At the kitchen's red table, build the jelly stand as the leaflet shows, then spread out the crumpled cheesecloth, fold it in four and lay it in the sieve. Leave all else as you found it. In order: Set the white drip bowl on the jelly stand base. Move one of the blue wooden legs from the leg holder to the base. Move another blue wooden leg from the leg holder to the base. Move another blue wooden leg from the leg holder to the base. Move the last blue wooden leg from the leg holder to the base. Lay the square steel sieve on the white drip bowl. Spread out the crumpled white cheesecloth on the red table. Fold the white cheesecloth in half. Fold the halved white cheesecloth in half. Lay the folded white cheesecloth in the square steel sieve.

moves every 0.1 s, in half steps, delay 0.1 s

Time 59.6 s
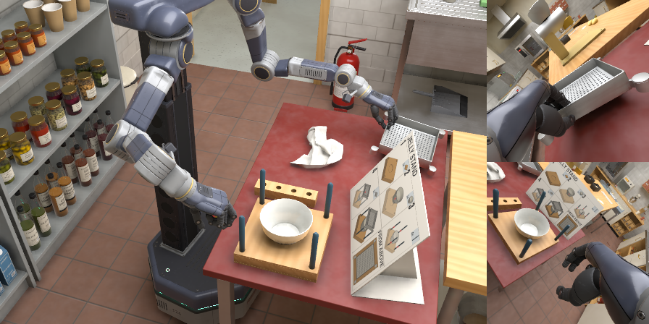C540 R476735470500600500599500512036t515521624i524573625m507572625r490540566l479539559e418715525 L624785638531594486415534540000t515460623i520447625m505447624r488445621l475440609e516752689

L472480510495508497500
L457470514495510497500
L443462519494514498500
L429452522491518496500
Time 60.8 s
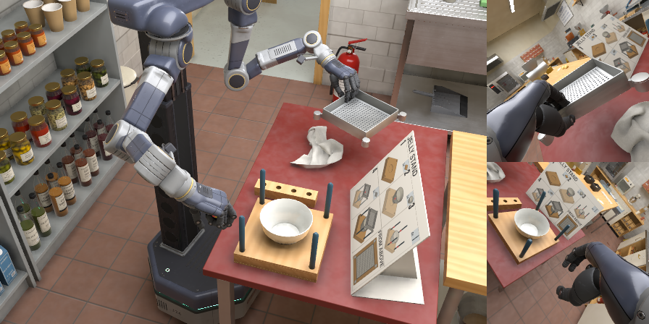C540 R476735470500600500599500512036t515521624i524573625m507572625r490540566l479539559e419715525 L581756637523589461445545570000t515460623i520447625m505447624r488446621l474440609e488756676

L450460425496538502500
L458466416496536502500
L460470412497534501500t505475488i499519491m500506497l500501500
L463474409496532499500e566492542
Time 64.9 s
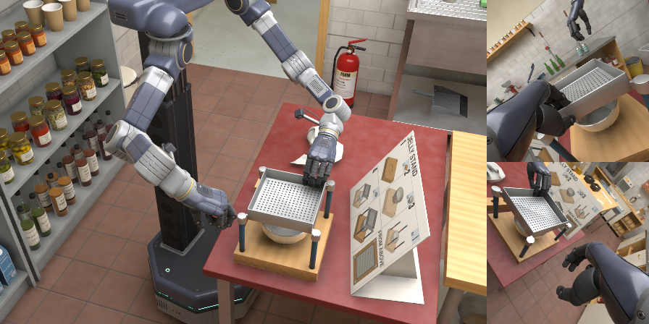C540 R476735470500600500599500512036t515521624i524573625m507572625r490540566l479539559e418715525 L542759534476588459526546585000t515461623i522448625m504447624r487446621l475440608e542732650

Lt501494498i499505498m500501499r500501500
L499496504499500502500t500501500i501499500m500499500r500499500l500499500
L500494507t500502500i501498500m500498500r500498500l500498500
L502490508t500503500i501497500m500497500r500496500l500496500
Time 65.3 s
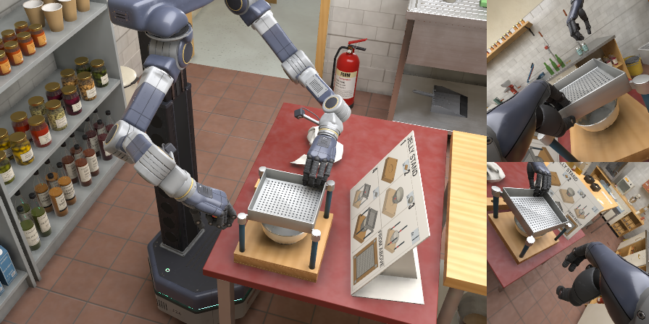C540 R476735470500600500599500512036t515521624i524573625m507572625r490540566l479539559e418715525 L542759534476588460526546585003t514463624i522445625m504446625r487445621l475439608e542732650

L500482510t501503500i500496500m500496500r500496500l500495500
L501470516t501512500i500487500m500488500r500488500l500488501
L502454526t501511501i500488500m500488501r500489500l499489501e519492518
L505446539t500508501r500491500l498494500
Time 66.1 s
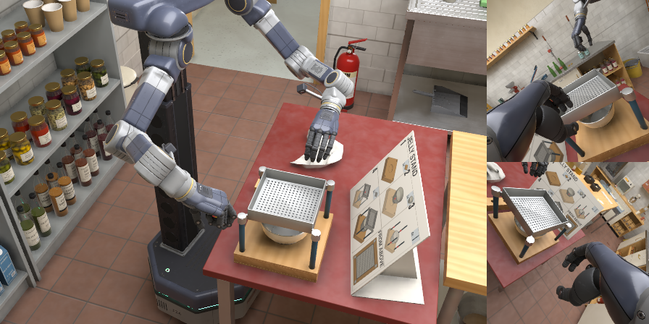C540 R476735470500600500599500512036t515521624i524573625m507572625r490540566l479539559e418715525 L544745551477588459526546585029t515475624i521431625m504431625r487430621l473428609e545735664

L504496554
L502500536
L499500519e502500511
hold
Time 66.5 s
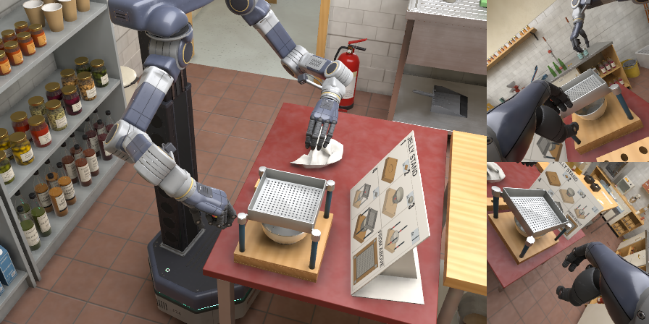C540 R476735470500600500599500512036t515521624i524573625m507572625r490540566l479539559e418715525 L545744560476588459526546585029t515475624i521431625m504431625r487430621l472428609e543738670

hold
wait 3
L499500504
L501500506
hold
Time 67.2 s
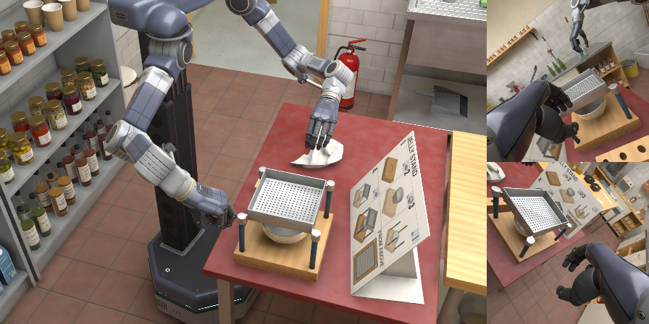C540 R476735470500600500599500512036t515521624i524573625m507572625r490540566l479539559e418715525 L545744560476588459526546585029t515475624i521431625m504431625r487430621l472428609e543738671

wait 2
Lt500501501i500498501
Lt500509502i501489502m500494501r500505498l500501500
Lt500522502i502476502m501482502r501518486l503514495
Lt500530499i502472500m502471501r502529466l507530480
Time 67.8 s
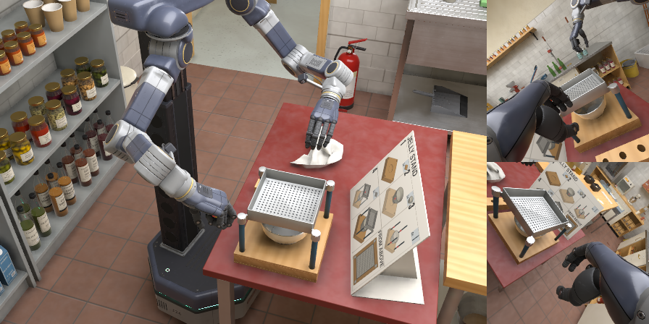C540 R476735470500600500599500512036t515521624i524573625m507572625r490540566l479539559e418715525 L545744560476588459526546585040t515480626i521424627m504427626r487433620l472429609e543738671

Lt500528497i502475497m502470499r502522456l506531462
Lr502511465l505516461
Lm501491498r501501479l500503472
Ll500500490
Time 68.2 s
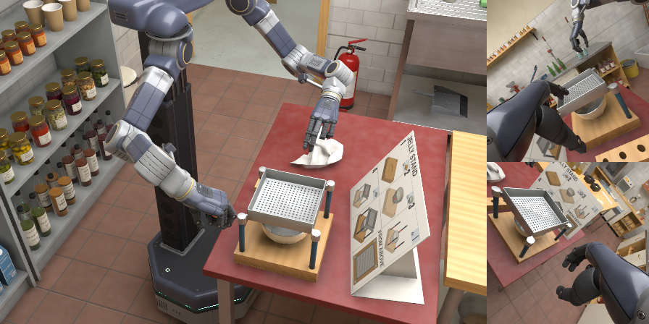C540 R476735470500600500599500512036t515521624i524573625m507572625r490540566l479539559e418715525 L545744560476588459526546585096t515510624i523397625m506396626r490460575l479462573e543738671

Lr500499496
R502498511t500491500i499508500m500508500 L502498511t500487501i500508500m500508500r500500498l500500498
R509498526t500487500i499512500m500513500 L510500524502500497500t500483501i500512500m500512500l500499497
R519498547499500497500 L522504542505502496500t500485501i500512500m500512500
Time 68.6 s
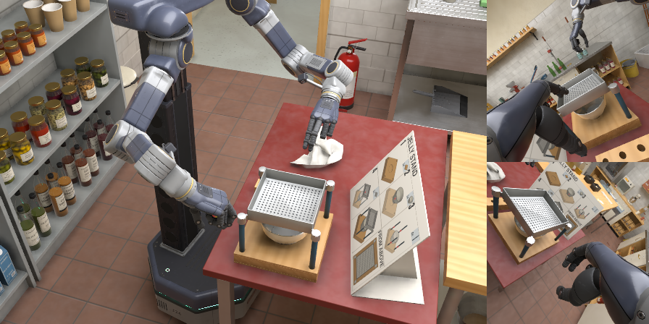C540 R477735471500600500599500512045t515517625i524577626m507577625r490540566l479539559e418716526 L546744561476588460526546585090t515505624i523401626m506398625r490460566l479461561e543738672

R527498567501498496500i500506500 L530506559509504494500t500488500i500511500m500512500
R534498581502498494500 L538506572510504492500i500506500m500512500
R539498592502498494500e497542532 L545508584511506491500t500494500i500505500m500506500e509492540
R540498598502496494500e499540533 L547510588513506492500i500504500m500505500e511490541
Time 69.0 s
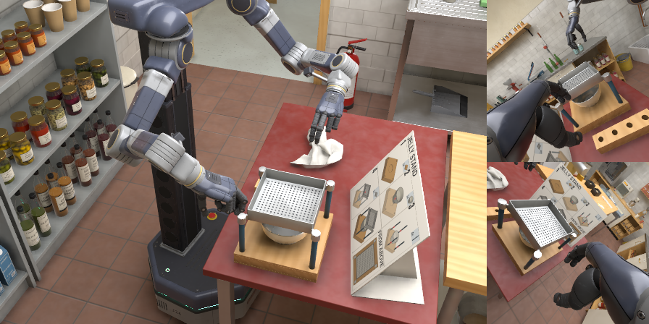C540 R484735486503600500599497513062t515509625i523585626m507585625r490540566l479539559e418725532 L553746574480592466530539587061t515490624i523414625m506414625r490460566l479461560e544738680

R542498599502496494500e506540533 L547508588513506492500t500497500i500502500m500501500e509490540
R542500599502496494500e511540534 L547510588514506490500t500491499i500504500m500504499r500500498l500500498e508490537
R542500599503496492500e512536532 L548510589514504490500t500498500i500501500m500502500r499500500l500500499e507488536
R541498596503496492500 L548510589514504490500t500503500m500501500r500500501l500500501e507486536
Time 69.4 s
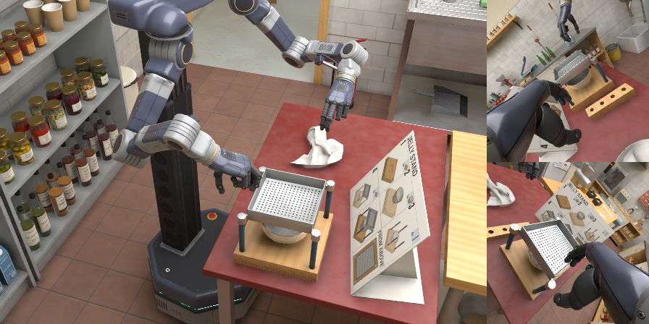C540 R493735507508600501598492516062t515509625i523585626m507585625r490540566l479539559e419734540 L564749594486596476536528589052t515484624i523418625m506418625r490460565l479461559e545736688

R541498596502498494500 L548510589514506490500l500500501e508484534
R542500599502498494500 L545516586513506492500t500503500e507486532
R542502599502498494500 L545526584513506492500e503488531
R541504596501502496500 L539544575516504491500
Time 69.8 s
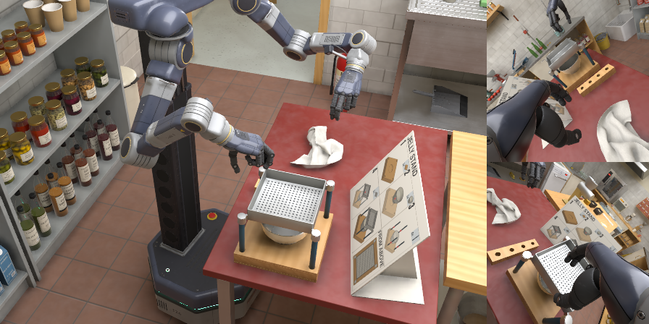C540 R503735528512599502598487518062t515509625i523585626m507585625r490540566l479539559e423741547 L575752613491599485541517590056t515488624i523418625m506418625r490460566l478461560e545734696

R542506594501504496500 L532564560516504491500
R544510595502508497500 L522582542512502493500
R544514595501512498500 L510592524509502494500
R543520593500514500500 L503592509509500494500
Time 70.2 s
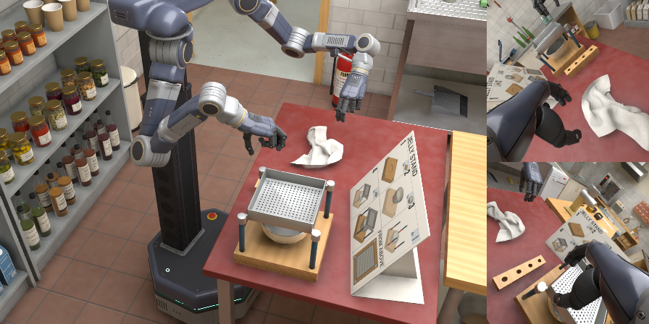C540 R513737549515599502598485513062t515509625i523585626m507585625r490540566l479539559e430747555 L582768625497600495544506590056t515488624i523418625m506418625r490460566l478461560e542736698

R545522591499518502500e535518526 L499584502508500496500e487512494
R545522591501520503500e539514517 L496566499
R546526589501522503500e546512514 L497546501502500497500
R546528589501524503500e556506507 L498526499
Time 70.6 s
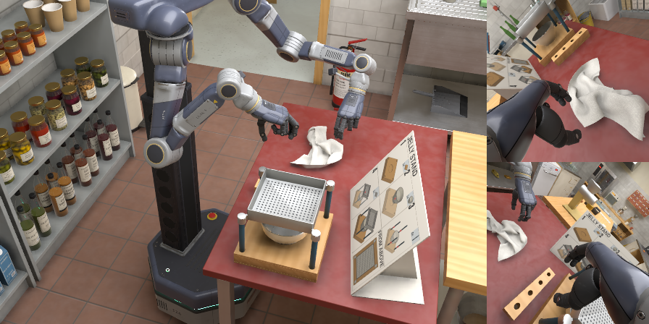C540 R523742569513599500599487499062t515509625i523585626m507585625r490540566l479539559e439751560 L582785626499600499544501590056t515488624i523418625m506418625r490460566l478461560e539739697

R545526586501524503500e565500496 L498510499
R545532584501524503500e573496496
R541542581499524504500e571494502
R537556576499520504500e560496512
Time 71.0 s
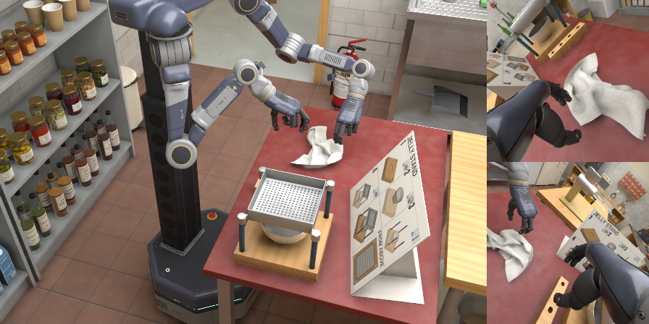C540 R533750588509600498598491481062t515509625i523585626m507585625r490540566l479539559e455750559 L582787626500600500544500590056t515488624i523418625m506418625r490460566l478461560e539739697

R533570566502516504500e535502519
R523582552504510505500
R514592536503506507500
R509594523501502506500
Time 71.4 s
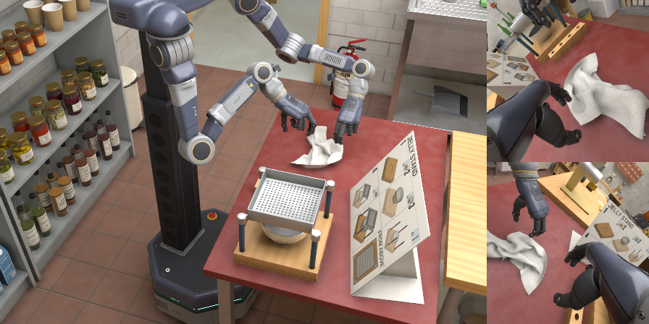C540 R540764600505600498596495471062t515509625i523585626m507585625r490540566l479539559e459751563 L582787626500600500544500590056t515488624i523418625m506418625r490460566l478461560e539739697

R504588515502500504500e474508516
R500572510502500504500
R500552507502500504500
R499530504
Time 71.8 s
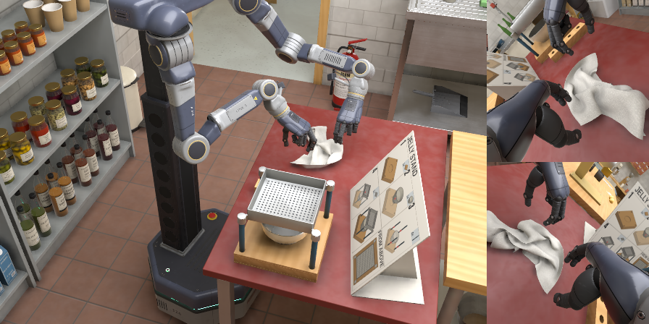C540 R541784605500600499595500470062t515509625i523585626m507585625r490540566l479539559e454753567 L582787626500600500544500590056t515488624i523418625m506418625r490460566l478461560e539739697

R499512502
hold
hold
hold
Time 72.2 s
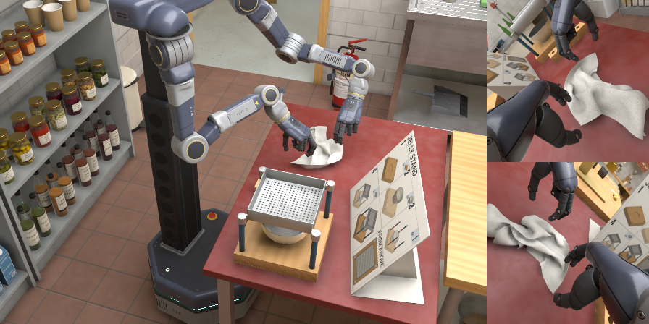C540 R541787605500600499595500470062t515509625i523585626m507585625r490540566l479539559e454753568 L582787626500600500544500590056t515488624i523418625m506418625r490460566l478461560e539739697

hold
R497498498 L497498498
R496500495
R498500496 L497498498
hold
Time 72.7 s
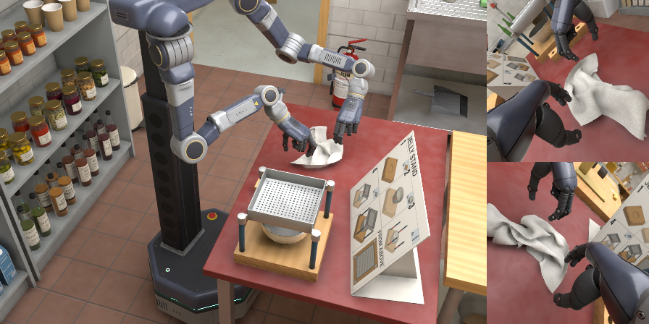C540 R541787605500600500595500470062t515509625i523585626m507585625r490540566l479539559e453753568 L582787626500600500544500590056t515488624i523418625m506418625r490460566l478461560e539739697

hold
hold
R497530501t500506500i500496500m500495501 L497530501t500495500i500505500m500505500
R496560499 L497560501
R496560499t500506500i500496500m500495500 L496562499t500495500i500505500m500505500
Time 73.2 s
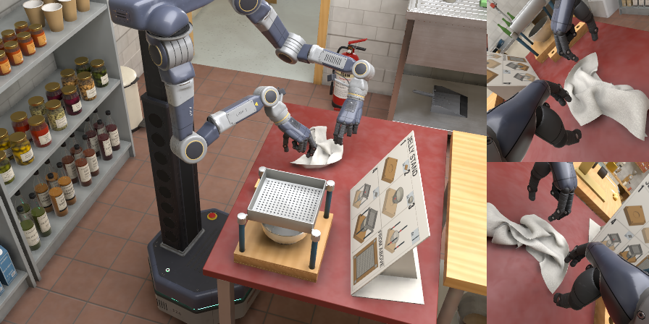C540 R541790605499600499595500470060t515510625i523585626m507584625r490540566l479539559e452753569 L582790626500600500544501590054t515488624i523418625m506419625r490460566l478461560e538739696

R497544501t500504500i500495500m500494500e491502506 L496546499t500496500i500505500m500505500
R497524501t500504500i500495500m500494500e499500497 L497524501t500496500i500505500m500505500
R498508499t500504500i500495500m500495500e501498498 Li500505500m500505500
Rt500504500i500495500m500495500 Lt500496500i500505500m500504500
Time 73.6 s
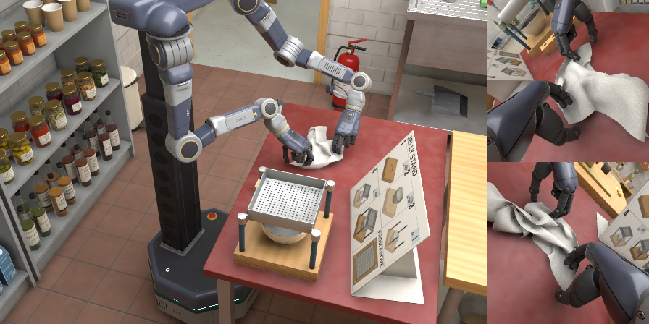C540 R541799605500600499595500470045t515517625i524578626m507576625r490540566l479539559e449754571 L582800626500600499544501590042t515483624i523426625m506426625r490460566l478461560e537741694

Rt500504500i500495500m500495500 Lt500496500i500505500m500504500
Rt500504500i500494500m500495500 Lt500495500i500505500m500504500
Rt500505500i500494500m500495500 Li500505500m500504500
Rt500505500i500494500m500495500 Lt500494500i500505500m500504500
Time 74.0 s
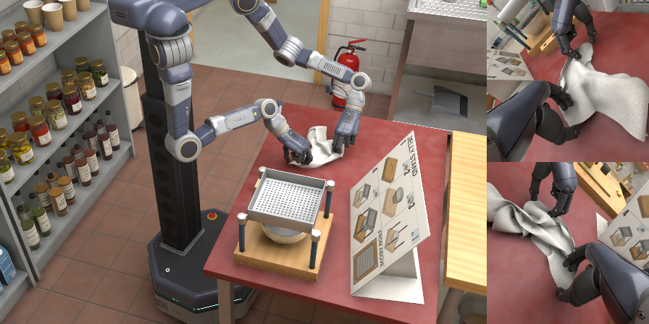C540 R541799605500600499595500470038t515519625i524573626m507571625r490540566l479539559e449754571 L582799626500600499544501590036t515481625i523430625m506431625r490460566l478461560e537741694

Rt500506500i500494500m500495500 Lt500494500i500505500m500504500
Rt500506500i500494500m500495500 Lt500494500i500505500m500504501
Rt500507500i500494500m500495500 Lt500493500i500506500m500504501
Rt500507500i500494500m500495500 Lt500492499i500506500m500505500
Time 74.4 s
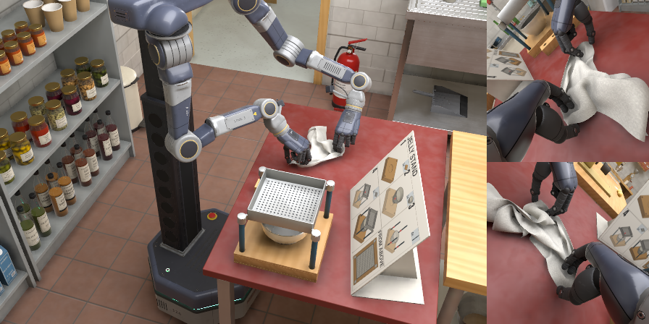C540 R541799605500600500595500470027t515523625i524566626m507564625r490540566l479539559e449754571 L582799626500600500544500590027t515478625i523437626m506436625r490460566l478461560e537741694

Rt501508499i500494500m500494500 Lt500492500i500506500m500506500
Rt501510499i500494500m500494500 Lt500492500i500506500m500506500
Rt500510499i500494500m500494500 Lt500494500i500506500m500505500
Ri500494500m500494500 Lt500492499i500506499m500506499
